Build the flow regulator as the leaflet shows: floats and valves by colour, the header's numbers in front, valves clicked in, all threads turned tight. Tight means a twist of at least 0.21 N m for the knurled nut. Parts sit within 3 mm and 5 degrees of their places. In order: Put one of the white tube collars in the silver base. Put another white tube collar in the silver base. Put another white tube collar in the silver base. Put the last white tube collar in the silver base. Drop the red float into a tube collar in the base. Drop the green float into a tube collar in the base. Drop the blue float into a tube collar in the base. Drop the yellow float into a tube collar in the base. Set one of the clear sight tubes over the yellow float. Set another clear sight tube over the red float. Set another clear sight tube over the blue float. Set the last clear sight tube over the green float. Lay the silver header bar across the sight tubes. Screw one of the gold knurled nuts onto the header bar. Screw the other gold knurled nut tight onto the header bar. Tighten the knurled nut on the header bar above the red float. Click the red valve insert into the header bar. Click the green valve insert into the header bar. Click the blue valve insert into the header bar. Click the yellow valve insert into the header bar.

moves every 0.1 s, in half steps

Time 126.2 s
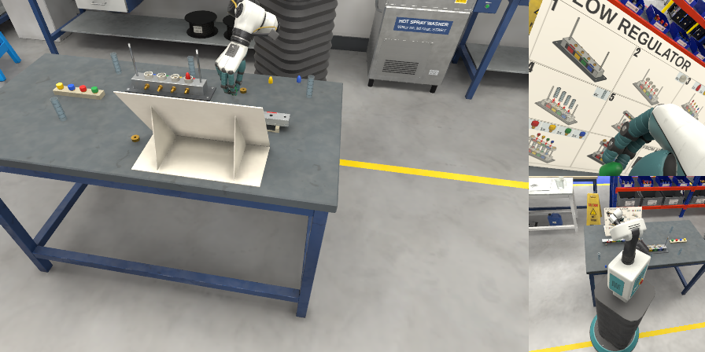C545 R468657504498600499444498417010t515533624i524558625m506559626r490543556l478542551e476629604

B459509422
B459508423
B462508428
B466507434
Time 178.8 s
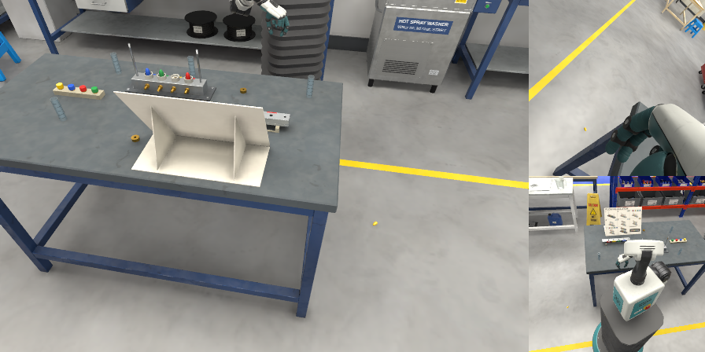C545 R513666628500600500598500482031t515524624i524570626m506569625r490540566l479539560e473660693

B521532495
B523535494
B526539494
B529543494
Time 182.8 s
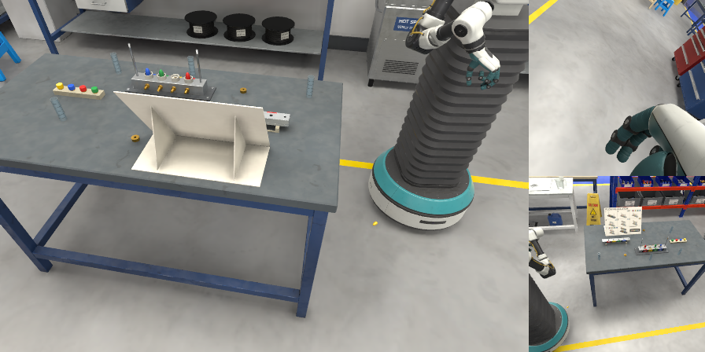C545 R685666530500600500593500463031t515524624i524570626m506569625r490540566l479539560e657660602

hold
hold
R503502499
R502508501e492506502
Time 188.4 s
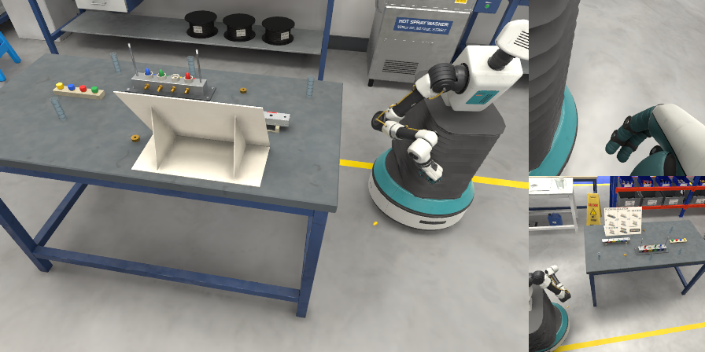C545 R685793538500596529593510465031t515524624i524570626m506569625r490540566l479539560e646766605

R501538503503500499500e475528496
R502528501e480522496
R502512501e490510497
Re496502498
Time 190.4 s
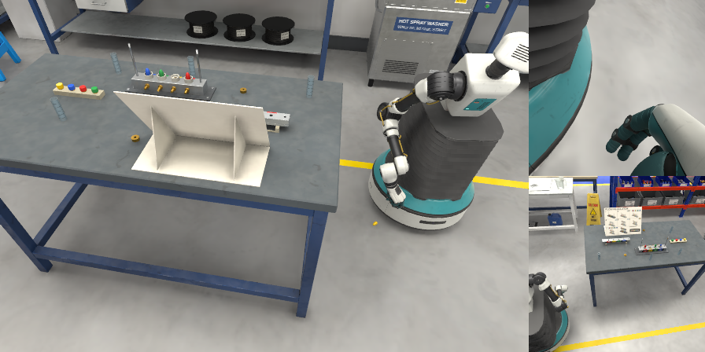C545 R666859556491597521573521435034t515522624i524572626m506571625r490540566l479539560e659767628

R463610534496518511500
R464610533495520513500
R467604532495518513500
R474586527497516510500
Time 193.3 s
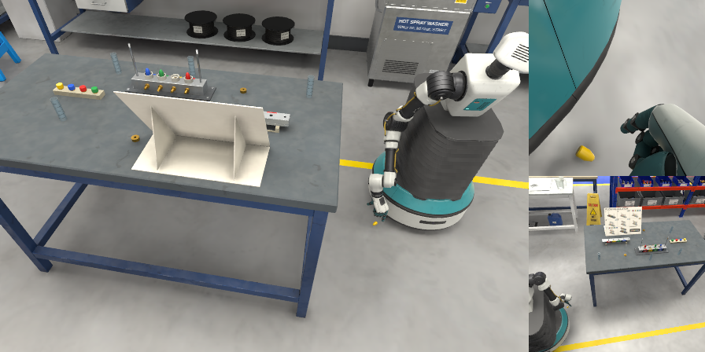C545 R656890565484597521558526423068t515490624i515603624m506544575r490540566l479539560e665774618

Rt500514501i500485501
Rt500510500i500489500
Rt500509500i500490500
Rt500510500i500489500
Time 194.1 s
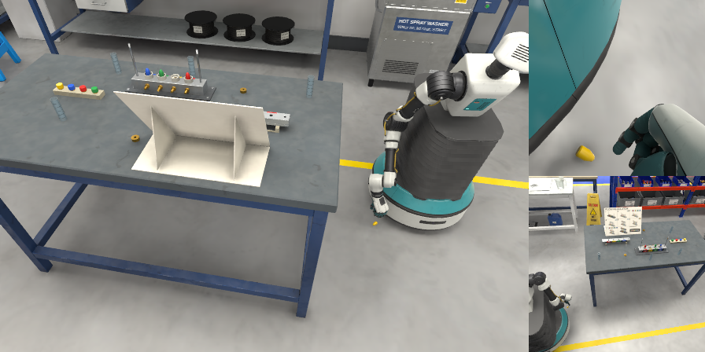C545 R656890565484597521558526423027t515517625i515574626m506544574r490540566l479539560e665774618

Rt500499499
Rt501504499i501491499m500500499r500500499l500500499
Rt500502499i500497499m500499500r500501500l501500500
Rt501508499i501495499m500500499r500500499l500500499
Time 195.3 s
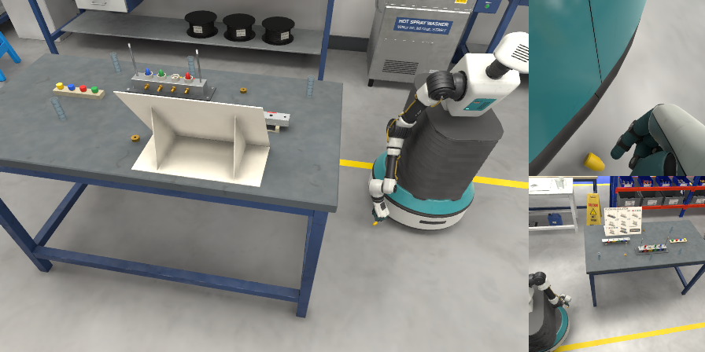C545 R659900564484597520561526425015t515525624i516568625m506543575r490540566l478539560e669779608

R513532498
R507514499499498502500
hold
hold
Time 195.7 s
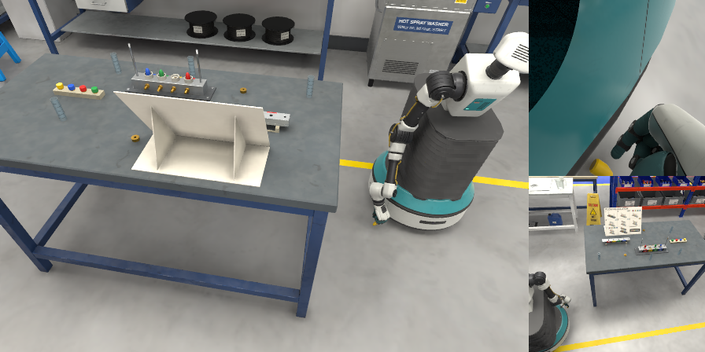C545 R661904564483597520562526426015t515525624i515568625m506543575r490540566l478539560e670781603

hold
R498480499
R498462499
R498448499
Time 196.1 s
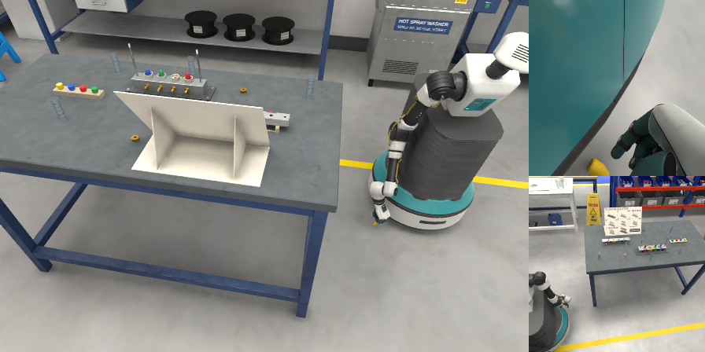C545 R661901564483597520562526426015t515525624i515568625m506543575r490540566l478539560e670779607

R500448500
R500464500
hold
hold
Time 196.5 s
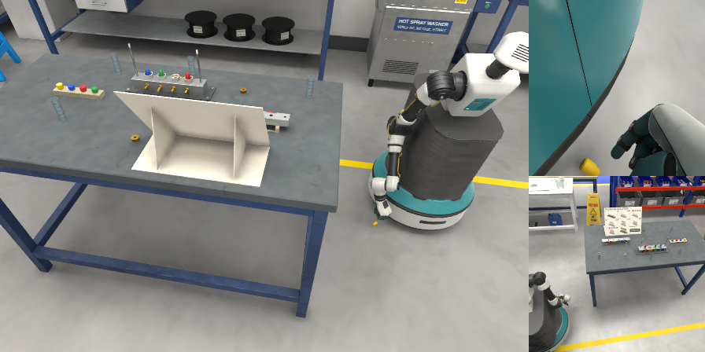C545 R660894563483597520562526426016t515525624i515568625m506543575r490540566l478539560e670777614

hold
hold
B500500499
R500496500500498500500 B501501498
B502502496
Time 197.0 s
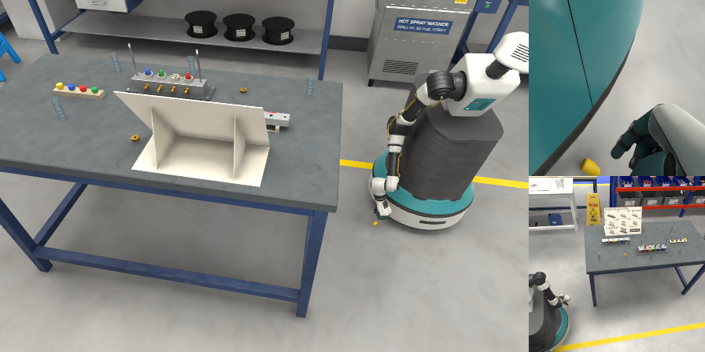C545 R660894564483597520562526426016t515525624i515568625m506543575r490540566l478539560e670777614

R500496500500498500500 B502502495
R502498501500498500500 B502502494
R501498498500496500500 B503502494
B504503492
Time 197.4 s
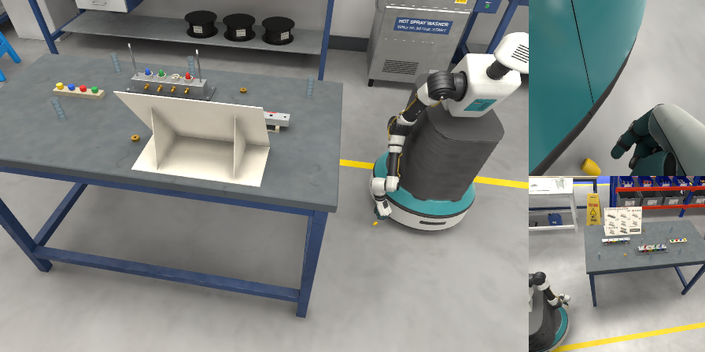C545 R661894564483596520562526426016t515525624i515568625m506543575r490540566l478539560e670777613

R501496498500496500500 B504503491
R502496501500496500500 B504504490
R501496498498494499500 B505504489
B505504487
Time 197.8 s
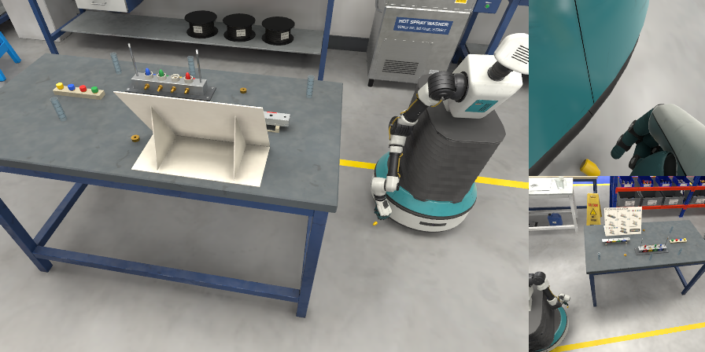C545 R661894563483597520562526426016t515525624i515568625m506543575r490540566l478539560e672777613

R501498498500494500500 B506505486
R502498501500494500500 B506505486
R501496498500492500500 B507505485
R501496498500494500500 B507506484
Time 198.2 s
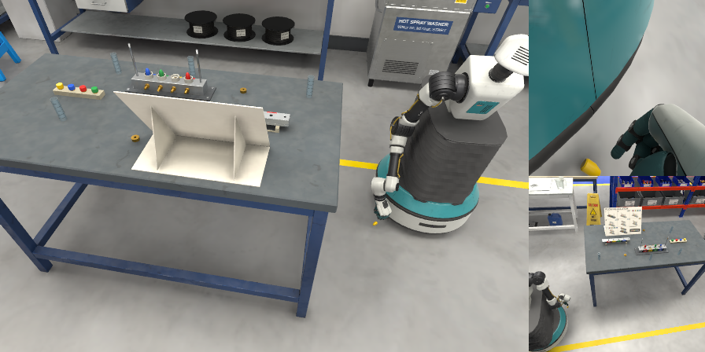C545 R660894564484597520562526426016t515525624i515568625m506543575r490540566l478539560e673777612

R500496496500492500500 B507506483
R502496496500492500500 B508506482
R501498498500492500500 B508507481
R503498499500492500500 B508507480
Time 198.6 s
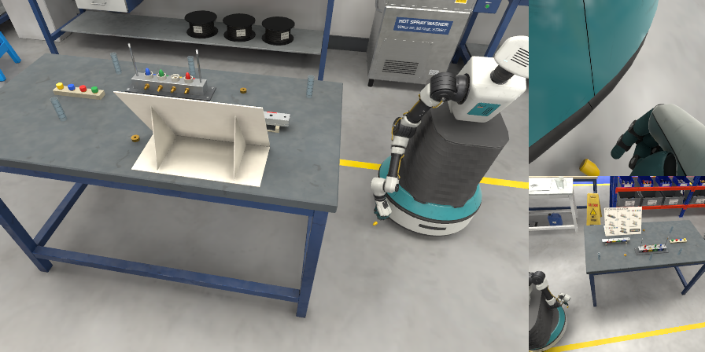C545 R661894563484597520562526426016t515525624i515568625m506543575r490540566l478539560e675778611

R503496499500492500500 B509507480
R501496498500490500500 B509508479
R501498498500490500500 B509508478
R501496498499490502500 B510508478
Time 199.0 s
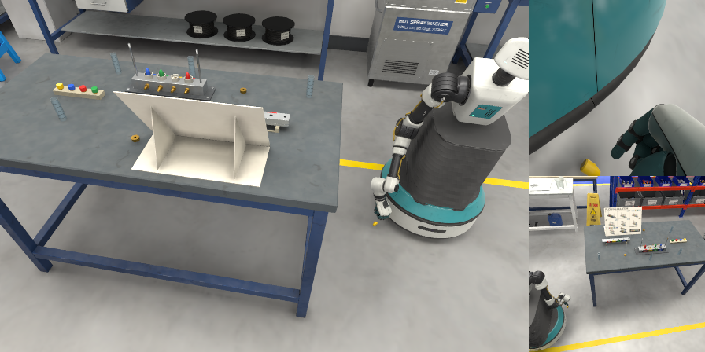C545 R661894564484597520562526426016t515525624i515568625m506543575r490540566l478539560e678778610

R501496498500490500500 B510508478
R502496496500490500500 B510508476
R501498498500490500500 B510508476
R501498498500490500500 B510508476
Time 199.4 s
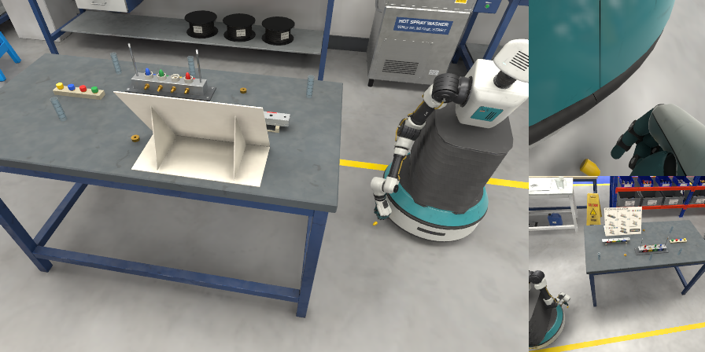C545 R661894564484597520562526426016t515525624i515568625m506543575r490540566l478539560e681778608

R502498496500490500500 B511509476
R502496496500490500500 B511509475
R502496496500490500500 B511509475
R501496498500488500500 B511509475
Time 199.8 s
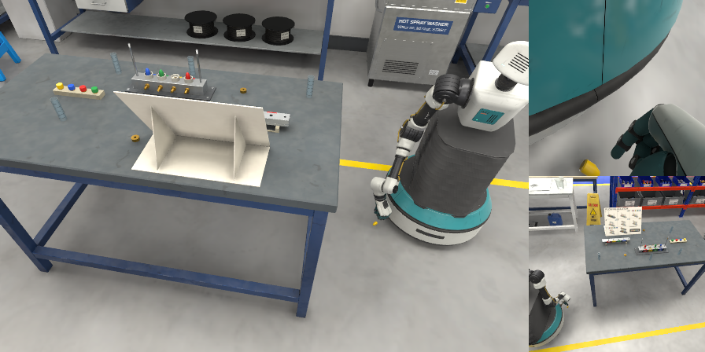C545 R661894563484597520562526426016t515525624i515568625m506543575r490540566l478539560e684779606

R501498498499488502500 B511509475
R503498499499488502500 B511509475
R504496497500490500500 B511509475
R502496496500490500500 B511509474
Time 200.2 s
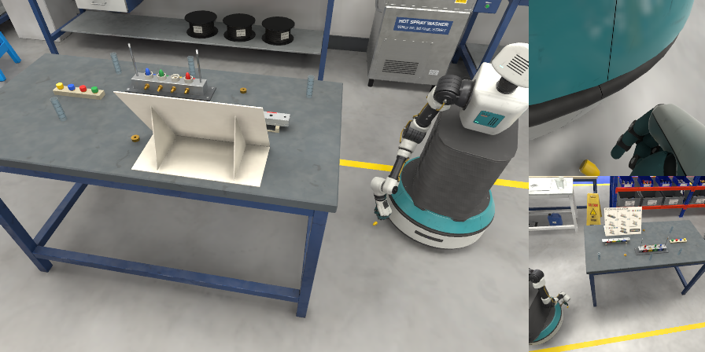C545 R661894563484597520562526426016t515525624i515568625m506543575r490540566l478539560e687779604

R502496496500490500500 B511508474
R502498496500488500500 B511508475
R502498496500488500500 B510509476
R501496498500488500500 B510509475
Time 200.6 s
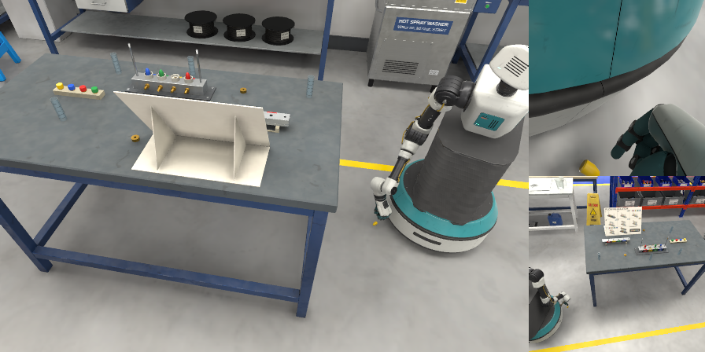C545 R661894563484597520562526426016t515525624i515568625m506543575r490540566l478539560e689779601

R501496498500490500500 B510509476
R499496497500490500500 B511508476
R501498498502490501500 B511508476
R501498498502490501500 B510508477
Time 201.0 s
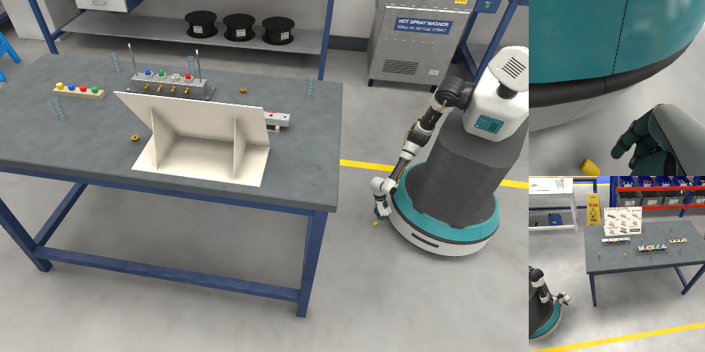C545 R661894563483597520562526426016t515525624i515568625m506543575r490540566l478539560e692780599

R502496496500490500500 B509508478
R502496496500490500500 B509508478
R501496498500492500500 B509508479
R501498498500492500500 B509507480
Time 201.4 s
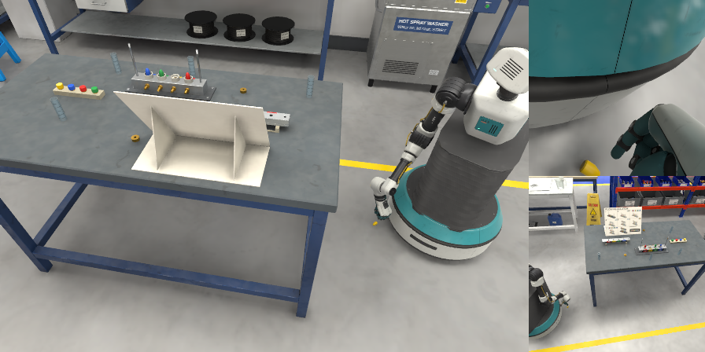C545 R661894563484597520562526426016t515525624i515568625m506543575r490540566l478539560e694780596

R501498498500492500500 B509507480
R501498498500492500500 B508507480
R501496498500492500500 B508506481
R503496499499492502500 B508506483
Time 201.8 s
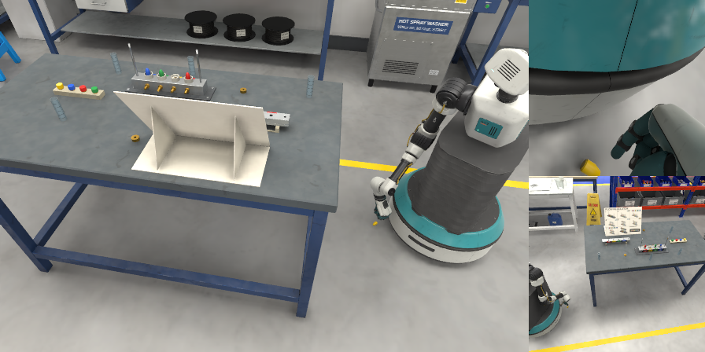C545 R661894564484597520562526426016t515525624i515568625m506543575r490540566l478539560e695780594

R501496498500492500500 B507506484
R503496499500492500500 B506505485
R501496498500494500500 B506505485
R501498498500494500500 B506505486
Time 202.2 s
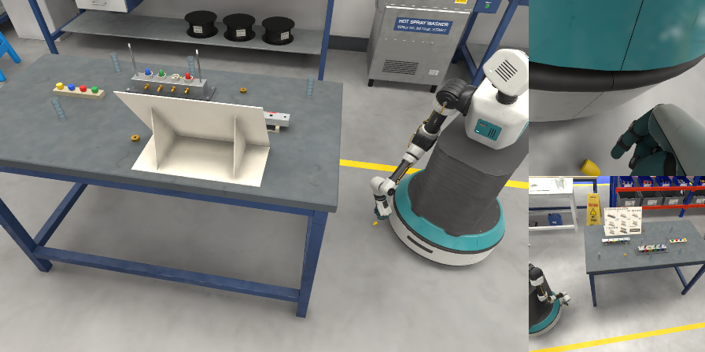C545 R661894564484597520562526426016t515525624i515568625m506543575r490540566l478539560e697780592

R501498498 B506505487
R501498498500496500500 B505504488
R503496499500496500500 B505504489
R501496498500494500500 B504504490
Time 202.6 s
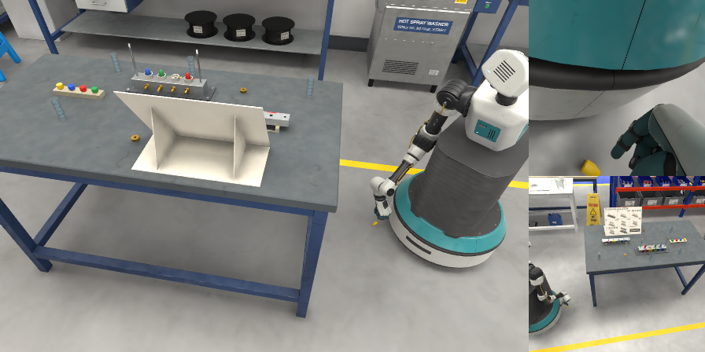C545 R661894563484597520562526425016t515525624i515568625m506543575r490540566l478539560e697781590

B504503492
R501498498499496502500 B503502493
B502502494
R500496500500498500500 B502502495
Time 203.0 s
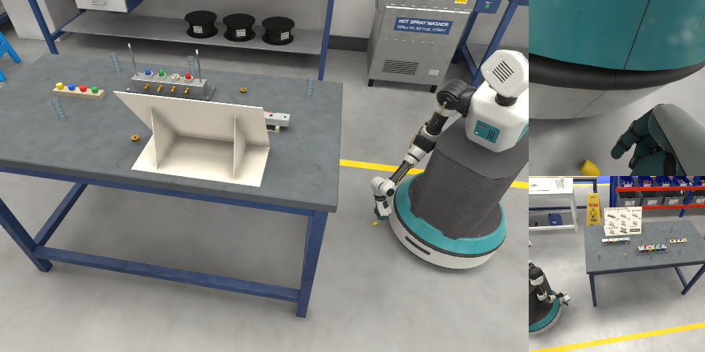C545 R661894563483597519562526426016t515525624i515568625m506543575r490540566l478539560e698781589

R500496500 B502502496
B501501497
hold
hold
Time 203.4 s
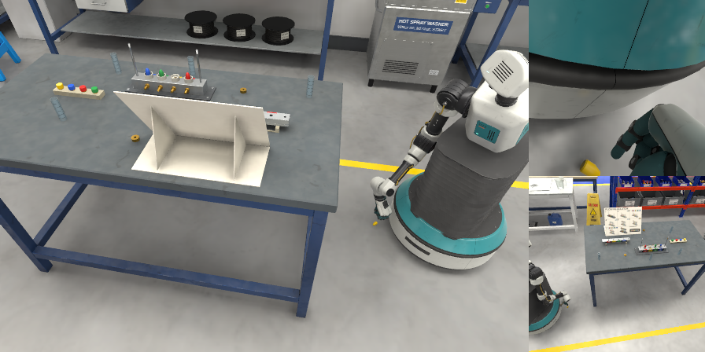C545 R661894563484597520562526426016t515525624i515568625m506543575r490540566l478539560e698781589

hold
R502516501496500507500
R502536501492500511500
R504550502489498512500
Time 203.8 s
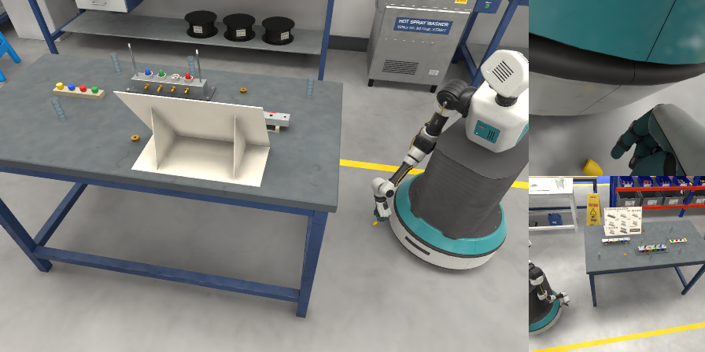C545 R661898564481597517561526425016t515525624i515568625m506543575r490540566l478539560e697781588

R502550501489498512500
R503542504492500511500
R502534501495500509500
R500528500
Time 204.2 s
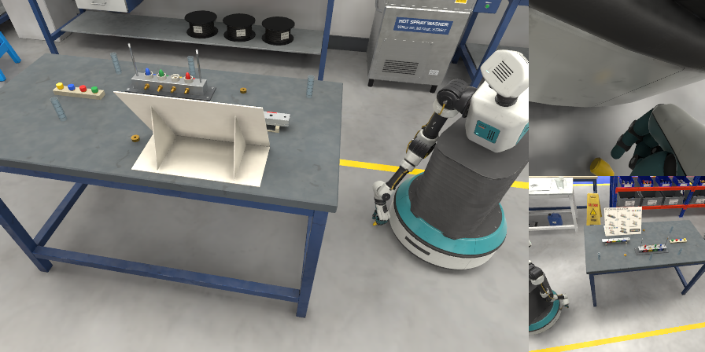C545 R661907564473596512559526424016t515525624i515568625m506543575r490540566l478539560e691783582

R500522500
R500514500
R502508501
R500504500
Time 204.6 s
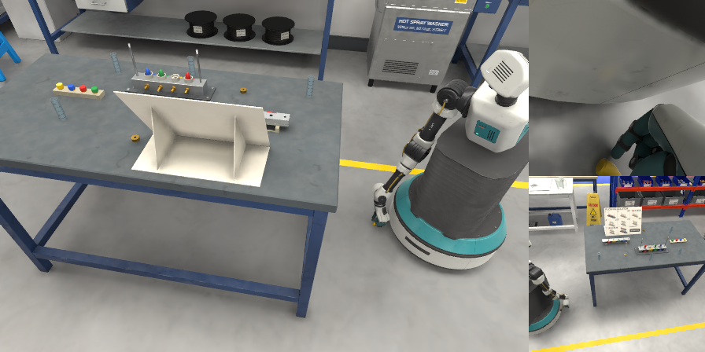C545 R661911563473596511559526424016t515525624i515568625m506543575r490540566l478539560e684783575

R502502501
R499500502
Ri499502501
Ri499503501
Ri499504501
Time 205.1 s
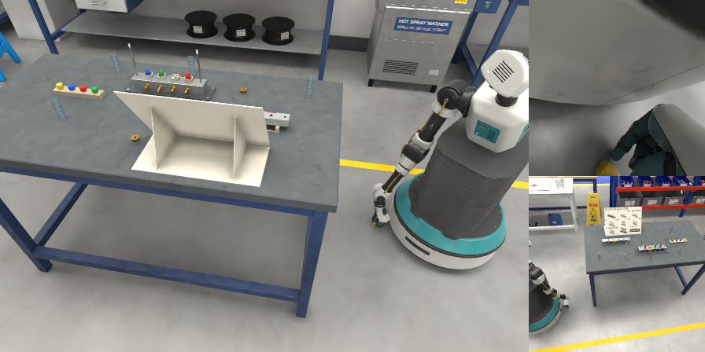C545 R661912563474596511560525424014t515525624i515566625m506543575r490540566l478539560e681783573

hold
Rt500503501i500497501
hold
Rt499504500
Rt500506500i501495500
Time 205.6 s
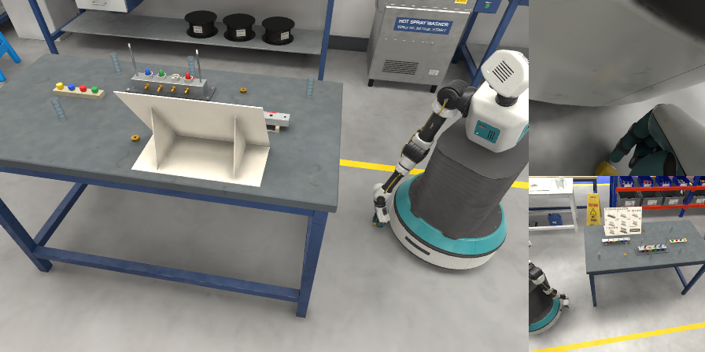C545 R662912563474596510560525424010t515529625i515564626m507543575r490540566l478539560e681783573

Ri501494500
Rt500499500
Rt500499500i501493500
Ri501492500
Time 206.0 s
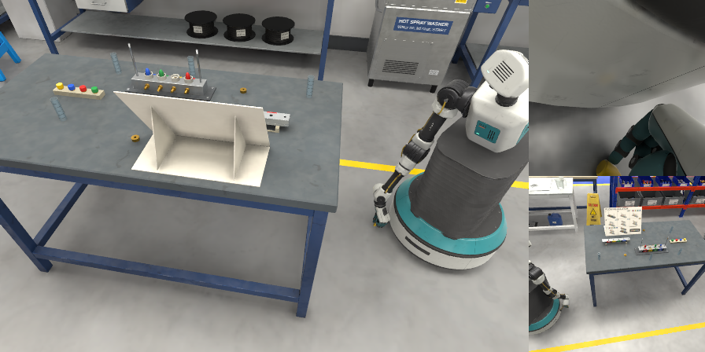C545 R662912562474596510560524423008t515530625i515561627m507543575r490540566l478539560e681783573

Ri501491499
Ri501490499
Rt501506499i502490497m500500499r500500499l501500499
Rt501510497i503487495m500500497r500500497l501500497
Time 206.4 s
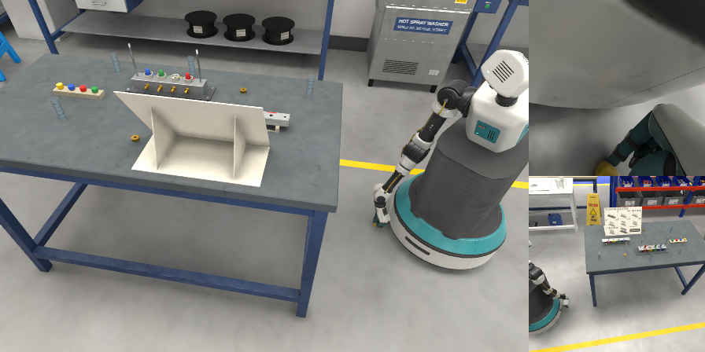C545 R662912563474596510560524423006t515530625i516558627m506543574r490540566l479539559e681783573

R492498510t501510497i503487495
R498490504t501511497i502489496m500500497r500500497l501500497
R499484502t501510498i501490497m500500497r500500497l501500497
R500478500m500500497
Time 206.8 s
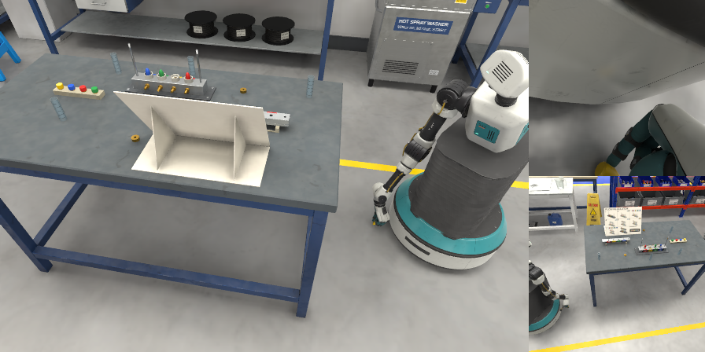C545 R661911564473596511559526424005t515530625i517557626m507543570r490540562l479539555e684783576

R500474500m500500497r500500497l500500498
R502468501t501510497m500500497r500500497l500500498
R502472501
Rm500500497r500501497l500501498
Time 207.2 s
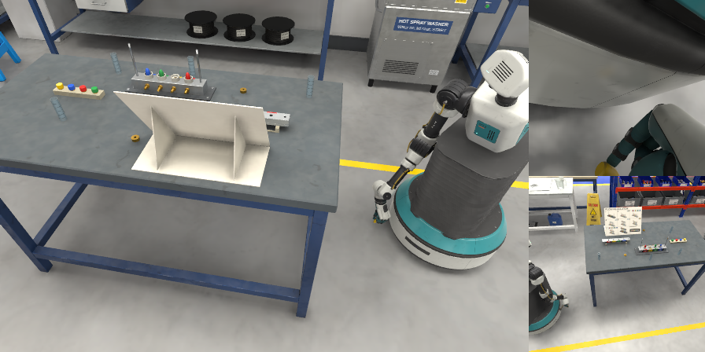C545 R661906564473596511559526424005t515530625i516558626m507544567r490540559l479539553e692782583

R500494500
hold
Rm500501498r500501499l500501499
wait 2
Rt502510497m500501499r499501499l500501499
hold
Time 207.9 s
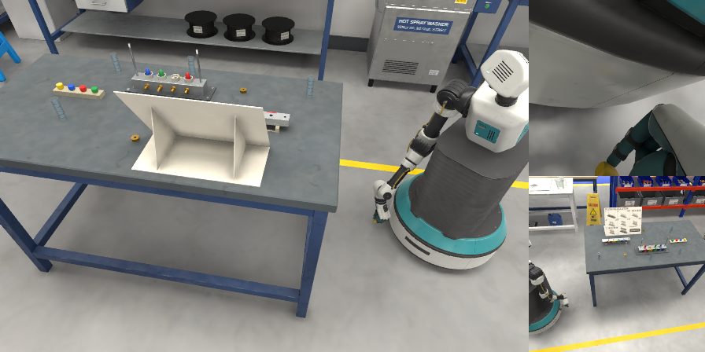C545 R661906564473596511559526424006t515530624i516558626m507545563r490541557l478541551e693782583

hold
hold
hold
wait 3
R500490500
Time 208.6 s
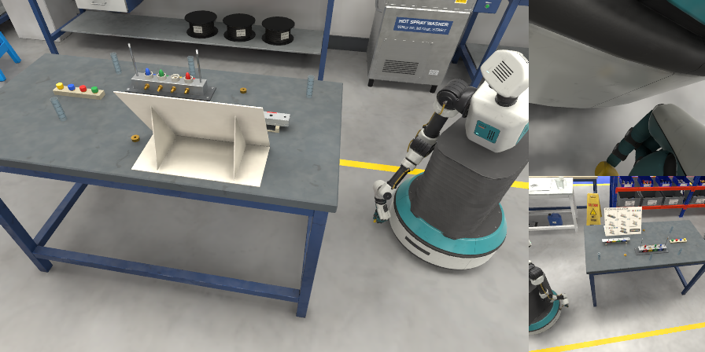C545 R661906564473596511559526424006t516531624i516558626m507545563r490542556l478542551e693782583

R500484500
R502478501
R502476501
R500474500
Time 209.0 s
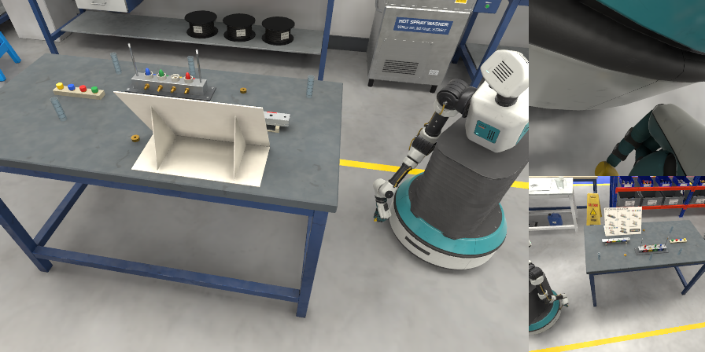C545 R661903564473596511559526424006t516531624i516558626m507545563r490542556l478542551e696781587

R500474500
R502478501
R500482500
R500488500
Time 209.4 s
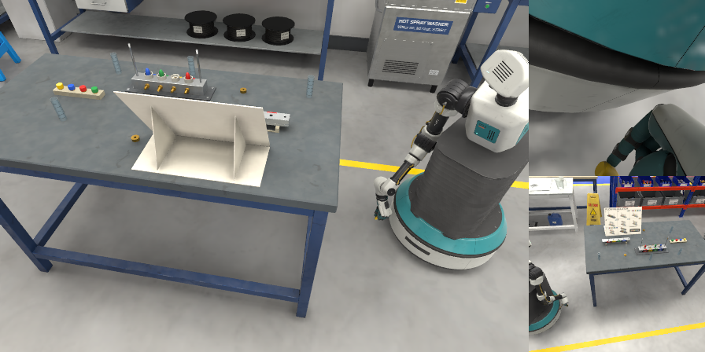C545 R661899564473596512559526424006t516531624i516558626m507545563r490542556l478542551e699780590

hold
hold
hold
R497482501
R493464501
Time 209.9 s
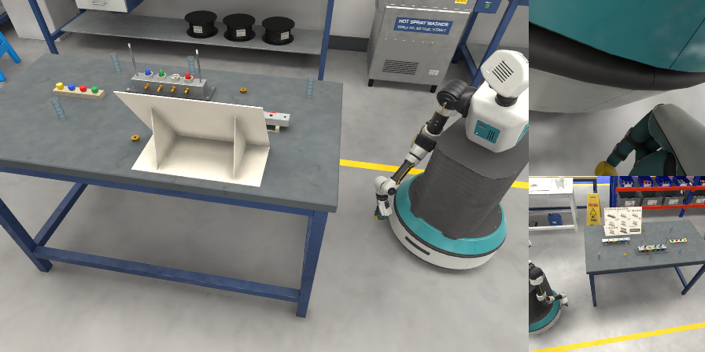C545 R661897564473596511559526424006t516531624i516558626m507545563r490542556l478542551e700780591

R487442502498500499500
R483426502496502498500
R475410500497504496500
R471402495496508495500
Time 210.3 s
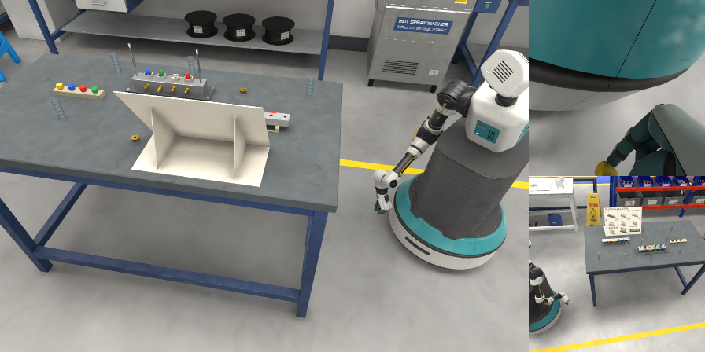C545 R657884564474596510559524423006t516531624i516558626m507545563r490542556l478542551e704776601

R467398489494512494500
R466396486492518493500
R466398479491522491500
R465400476488526489500
